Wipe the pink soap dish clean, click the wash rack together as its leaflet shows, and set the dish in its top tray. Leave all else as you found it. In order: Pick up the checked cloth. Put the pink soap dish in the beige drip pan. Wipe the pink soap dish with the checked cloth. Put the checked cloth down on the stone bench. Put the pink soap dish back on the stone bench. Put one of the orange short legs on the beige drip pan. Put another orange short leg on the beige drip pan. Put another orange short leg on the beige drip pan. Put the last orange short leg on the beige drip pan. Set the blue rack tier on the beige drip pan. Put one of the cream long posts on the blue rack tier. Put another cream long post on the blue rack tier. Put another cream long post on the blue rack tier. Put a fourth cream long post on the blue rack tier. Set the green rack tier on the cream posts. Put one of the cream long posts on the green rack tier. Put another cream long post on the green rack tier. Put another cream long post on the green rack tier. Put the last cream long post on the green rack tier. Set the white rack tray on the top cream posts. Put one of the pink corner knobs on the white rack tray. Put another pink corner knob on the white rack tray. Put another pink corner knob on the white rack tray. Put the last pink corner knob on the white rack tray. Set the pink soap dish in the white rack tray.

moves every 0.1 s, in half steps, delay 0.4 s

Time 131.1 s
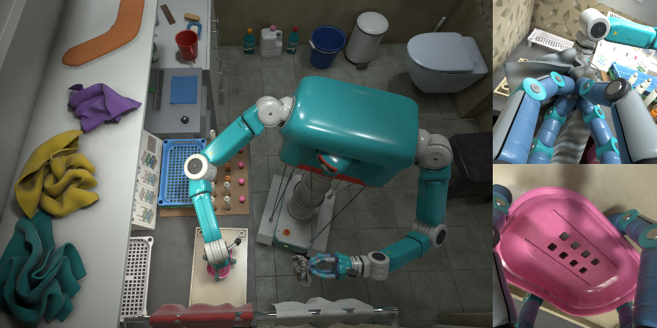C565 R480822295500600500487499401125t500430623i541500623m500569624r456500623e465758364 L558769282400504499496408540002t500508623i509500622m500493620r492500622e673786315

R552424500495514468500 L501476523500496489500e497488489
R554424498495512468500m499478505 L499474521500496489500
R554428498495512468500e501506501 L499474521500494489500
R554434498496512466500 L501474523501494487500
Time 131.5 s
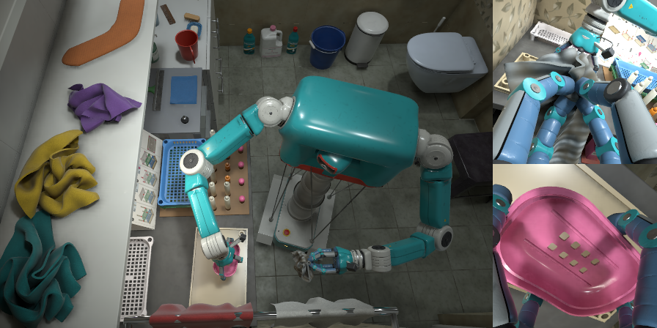C565 R490802294518598496480499402125t500430623i541500623m500569624r456500623e462753365 L558765285401512496487409540002t500508623i509500622m500492620r492500622e675782311

R555440500499512466500 L501476523501494487500
R557446498500510467500 L499476521498494487500
R558452500500510467500 L499476521498494487500
R558454500499510466500 L499476521500496489500
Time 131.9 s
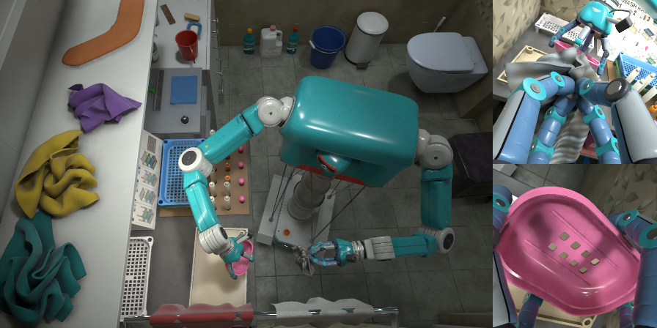C565 R502786293540591489470502405125t500430623i541500623m500569624r456500623e461752366 L558760290402521492478411539002t500508623i509500622m500492620r492500622e673780309

R558454500500510465500 L499476521501496490500
R558454500502510466500 L501480517501496490500
R557456498500510467500 L500484514500496492500m500538460
R550462500499508472500 L500486511498498493500
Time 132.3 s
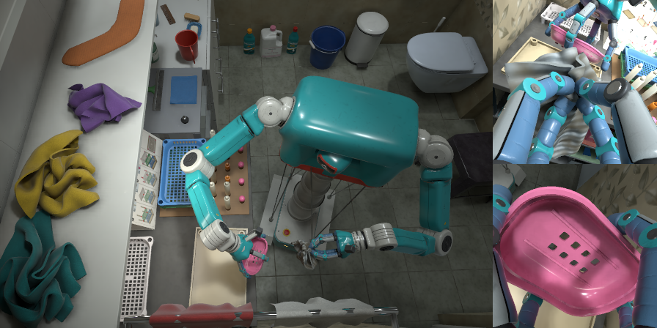C565 R515774292560578484463510408125t500430623i541500623m500569624r456500623e463755365 L558755294405530487468413538002t500508623i509500622m500492621r492500622e669777306

R535472500499506480500 L500490508
R518482501500502489500 L500492506500500497500
hold
hold
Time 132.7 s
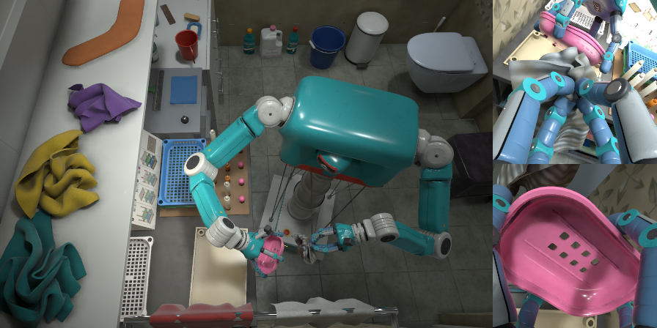C565 R526765291575563480460519411125t500430623i541500623m500569624r456500623e466760364 L558752297408536485461415537002t500508623i509500622m500492621r492500622e665773303

R500498503i478499495m499478505r523499495
hold
L500498503
L482494505
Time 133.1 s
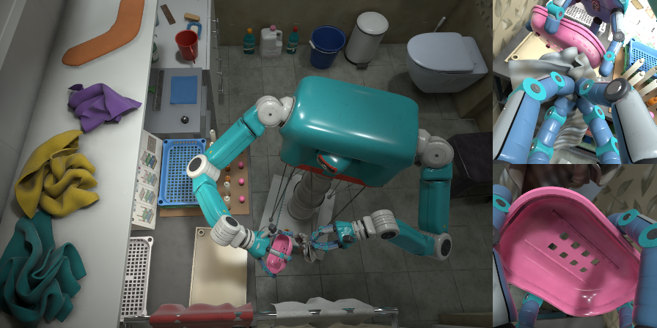C565 R533760290582553477459524412125t500430623i541500623m500569624r456500623e467762364 L558750298409539484458417537002t500508623i509500622m500492621r492500622e664772302

L455490507500498500500
Ri478499495m499478505r523499495 L441492508
Rt500521503i473500493m500470503r527500494 L442498503
Rt500522502 L463498501
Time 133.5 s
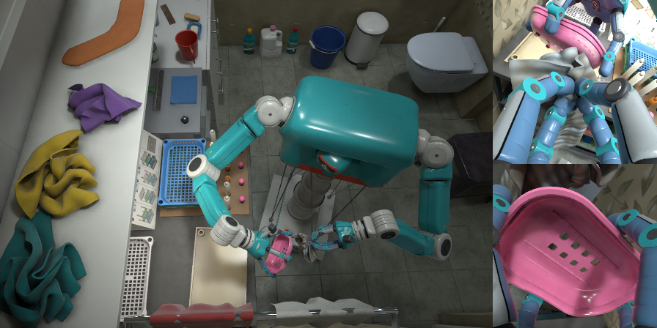C565 R533761290582553477460524412125t500430623i541500623m500569624r456500623e467762364 L558750298409539484458417537002t500508623i509500622m500492621r492500622e664772302

L486498500
Rt500522502i473500492m500471502r529500493
Rt500522502i472500492m500470502 L500498503
hold
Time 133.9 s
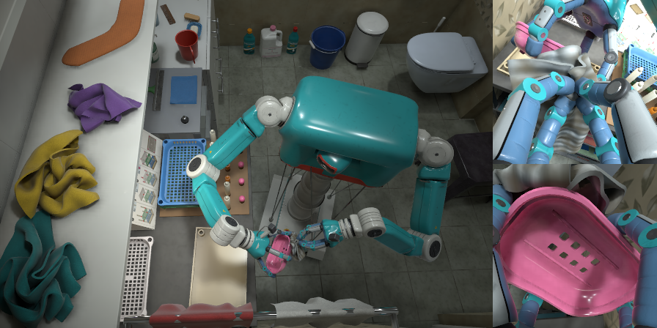C565 R533761290582553477459524412124t500431623i541500623m500568624r456500623e467762364 L546750299409539484458417536002t500508623i509500622m500492621r492500622e653770301

Rt500522502i471500492m500470502r530500492 L499500504
L499506513
L498508517
Rt500523502i471500491m500470502r530500492 L497502503
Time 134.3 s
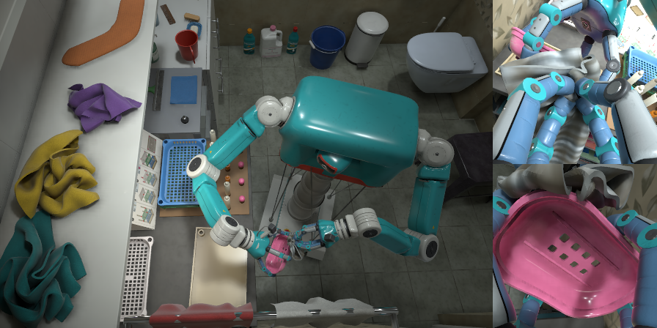C565 R533761290582553477460524412118t500434622i540500623m500566622r458500623e467762364 L545750299409538483458417536002t500508623i509500622m500492621r492500622e652770301

L498492482
L499486466
L496486466
Rt500522502i470500491m500469503r531500492 L498496493
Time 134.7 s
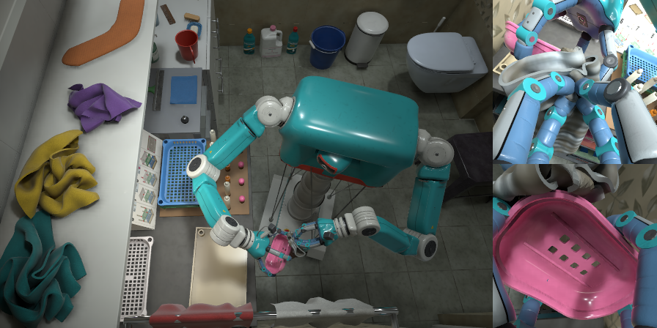C565 R533761290582553477460524412117t500435622i539500623m500566622r458500623e467762364 L544751301409538484458417536002t500508623i509500622m500492621r492500622e651771302

L501506523
L503512538
L500514535
L498502511
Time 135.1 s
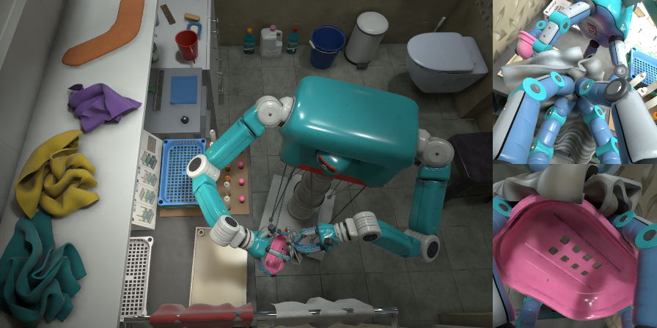C565 R533761290582553477459524412116t500437622i539500623m500566621r458500623e467762364 L544749295409538484458417536002t500508623i509500622m500492621r492500622e652769300

L500490486
L500486470
L502484469
R503498503503502500500 L519472485
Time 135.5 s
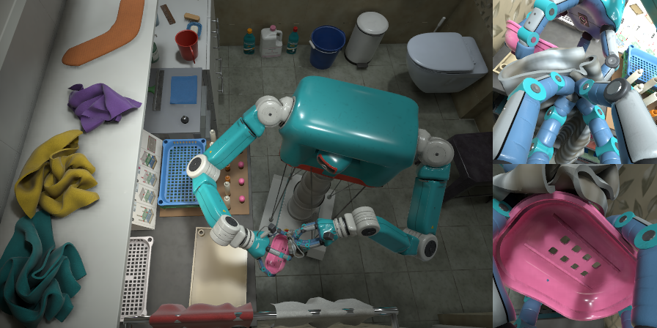C565 R533761291582553477460524412116t500437622i538500624m500566621r459500624e467762364 L544751301409538483458417536002t500508623i509500622m500492621r492500622e651771302

R503498503511508497500i470500490m500468502r531500490 L537460504
R502498504538526489500 L540460513
R500496503566542482500 L530468512
R499496501581552478500 L516480507
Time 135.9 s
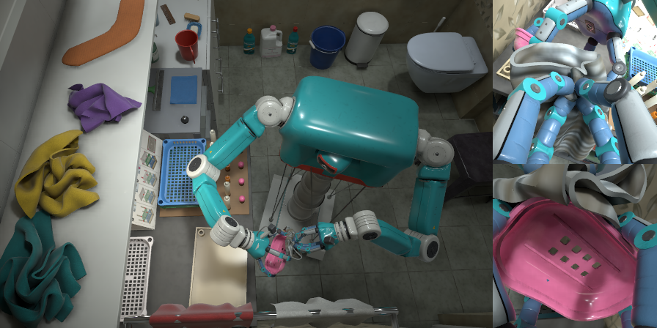C565 R533761290582553477459524412116t500437622i538500624m500566621r459500624e467762364 L544749296409539484458417536002t500508623i509500622m500492621r492500622e652769300

R500498500586556476500
R500498503587556475500 L497500500
R500496503587556475500 L491506497
R500496503581554478500 L477516492
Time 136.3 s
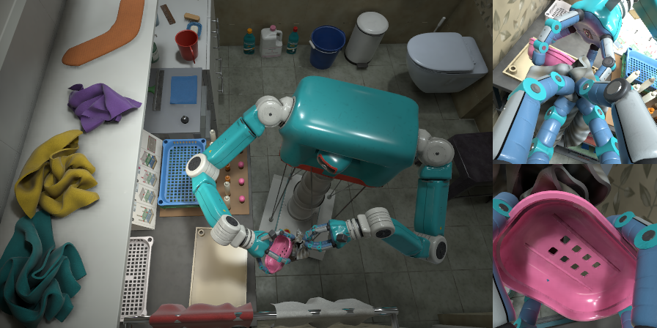C565 R533761291582553477448550431115t500437622i538500624m500566621r459500624e466761364 L552742297409538483458417536002t500508623i509500622m500492621r492500622e656766298

R501498501573548481500 L467524485
R501498501544528489500 L468522487
R499498501515510495500 L477514489
R500496503 L488500486
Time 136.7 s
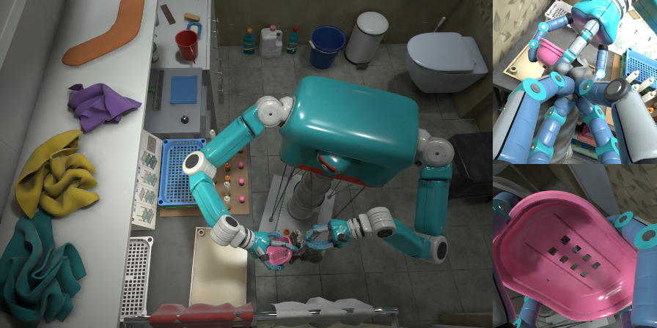C565 R533761291582552477446584501115t500437622i538500624m500566621r459500624e464757365 L551742297409538484458417536002t500508623i509500622m500492621r492500622e656765298

L497492483
L501496499
L502506521
L500514535
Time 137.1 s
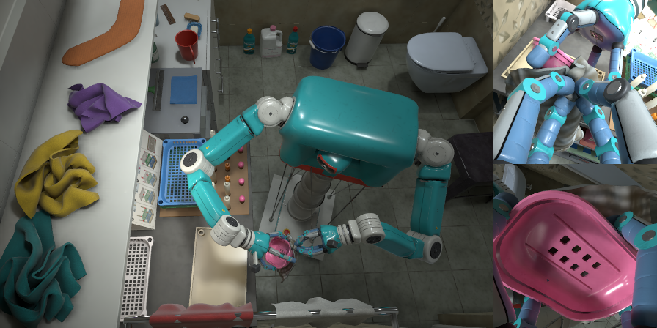C565 R533761290582553477459581541115t500437622i538500624m500566621r459500624e463755365 L545747294409539484458417536002t500508623i509500622m500492621r492500622e653767299

L498514534
L500502508
L502486480
L500480465
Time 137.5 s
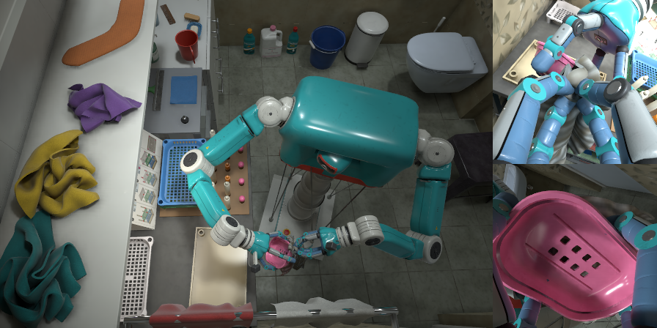C565 R533761290582553477460581542115t500437622i538500624m500566620r459500624e463755365 L544748293409538484458417536002t500508623i509500622m500492621r492500622e652767299

L500482467
L501492493
L502504521
L500512535
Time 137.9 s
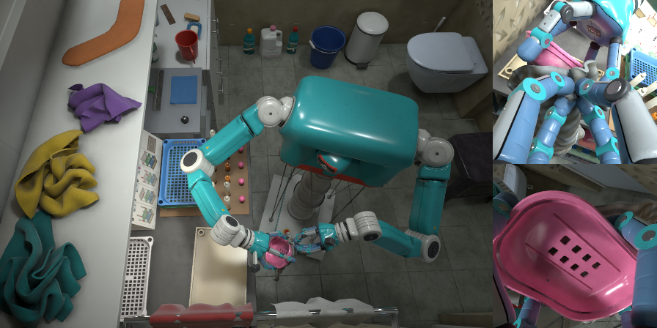C565 R533761291582553477460581542115t500437622i538500624m500566620r459500624e463755365 L544748295409538484458417536002t500508623i509500622m500492621r492500622e652768300

L501512534
R501498501503502500500 L511502527
R501496501510506498500 L522490518
R501496501538524489500 L524486512
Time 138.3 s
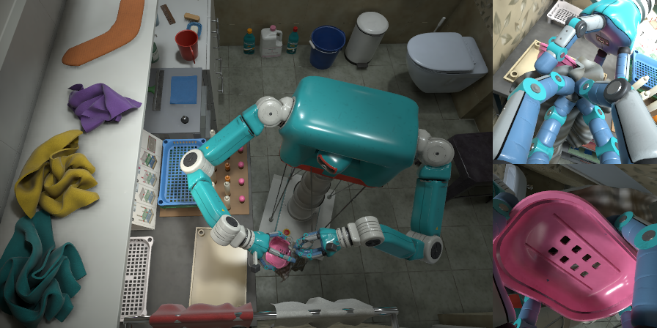C565 R533761290582553477459581542115t500437622i538500624m500566620r459500624e463755365 L544747293409539484458417536002t500508623i509500622m500492621r492500622e653767299

R500496503567544481500 L519490509
R500498503581554478500 L510492507
R501498501586556476500e493484502
R501496501587556475500 L499498501
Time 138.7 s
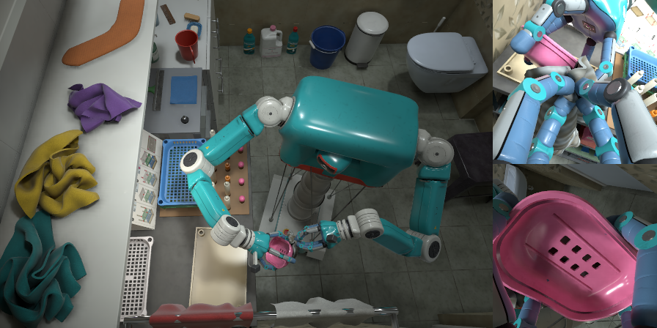C565 R533761291582553477461580545115t500437622i538500624m500566620r459500624e462754365 L547748298409538483458417536002t500508623i509500622m500492621r492500622e654769300

R500496503586556476500 L496500502
R500496503581554478500 L489502503
R501498501573546481500 L483506503
R501496501545528487500 L482506502
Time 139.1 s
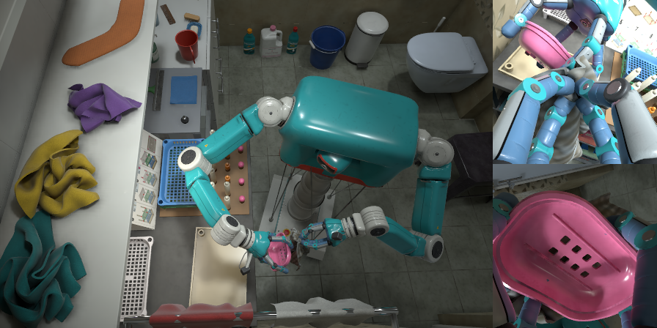C565 R533761291582553476498544590115t500437622i538500624m500566620r459500624e461751366 L549747299409538484458417536002t500508623i509500622m500492621r492500622e655769300

L487504502
hold
hold
hold
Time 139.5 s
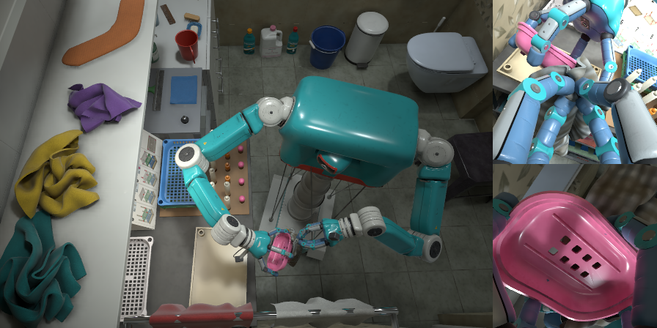C565 R533761290581553476538483591115t500437622i538500624m500566620r459500624e459746366 L547748299409538484458417536002t500508623i509500622m500492621r492500622e653769300

hold
L500500500
hold
hold
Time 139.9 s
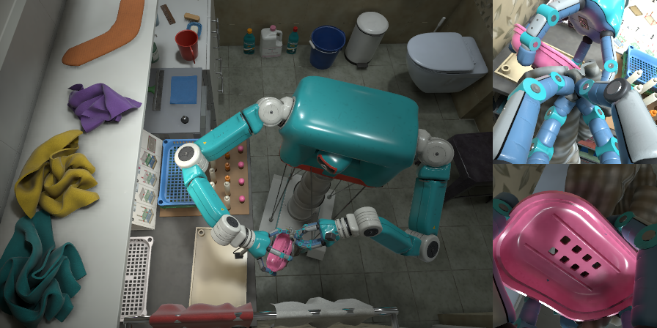C565 R533761291581553476541476588115t500437622i538500624m500566620r459500624e459745366 L545749299409538484458417536002t500508623i509500622m500492621r492500622e652769300

hold
L498506511
L496510519
L496502504
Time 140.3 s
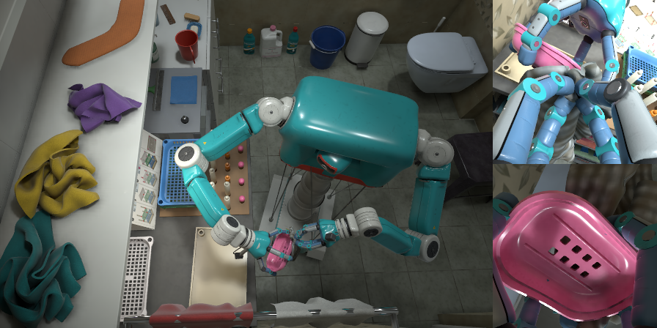C565 R533761290581553477541476588115t500437622i538500624m500566620r459500624e459745366 L545749299409538484458417536002t500508623i509500622m500492621r492500622e652770301

R501494501 L497494483
L496488469
L496488466
L498496490
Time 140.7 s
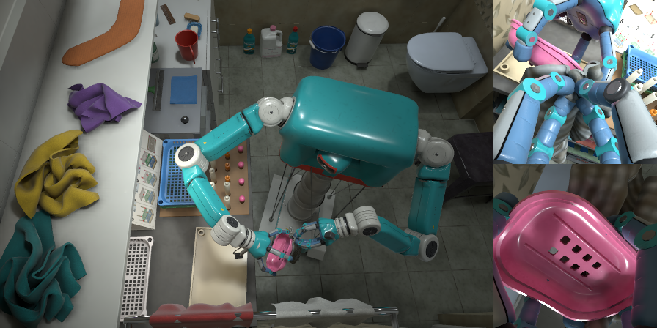C565 R533761291581553477541476588115t500437622i538500624m500566620r459500624e459746366 L545750301409538483458417536002t500508623i509500622m500492621r492500622e652771301

L501506520
L501514540
L498516537
L498502511
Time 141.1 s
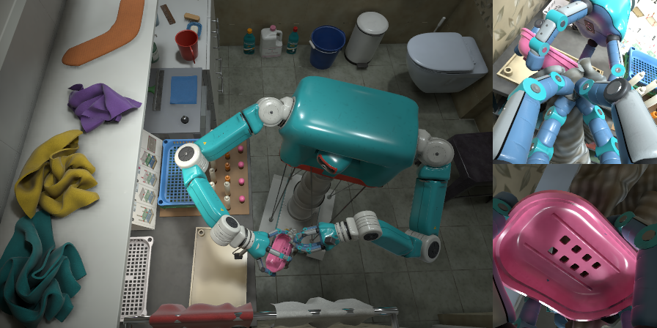C565 R533761290581553476541476588115t500436621i538500624m500565620r459500624e459745366 L545749297409538484458417536002t500508622i509500622m500492621r492500622e653768300

L497492489
L498486470
L502484466
R503496503503502500500t500523502m500468503r531500491 L518472484
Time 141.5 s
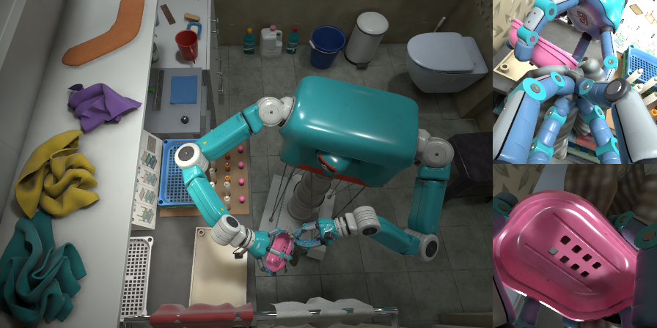C565 R533761291581553477541476588115t500436621i538500624m500565620r459500624e459746367 L545751301409538483458417536002t500508622i509500622m500492621r492500622e652771301

R503498503511506497500 L535462497
R502498504538524489500 L537462507
R500498503566544482500 L529468508
R499496501581554478500 L514480505
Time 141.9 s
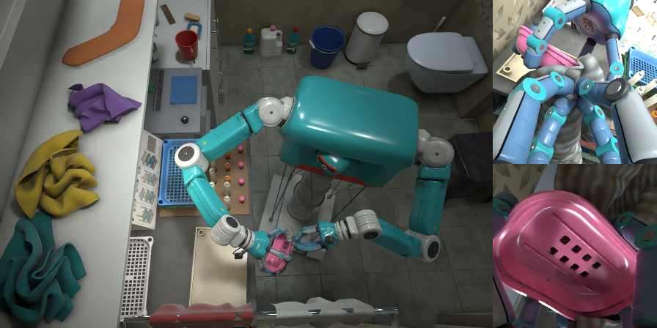C565 R533761290581553476541476588115t500436621i538500624m500565620r459500624e459745366 L545749297409538484458417536002t500508622i509500622m500492621r492500622e653768300

R500498503586556476500
R501498501588556476500 L497500500
R501496501588556476500 L490506496
R500496503581552478500 L477516489
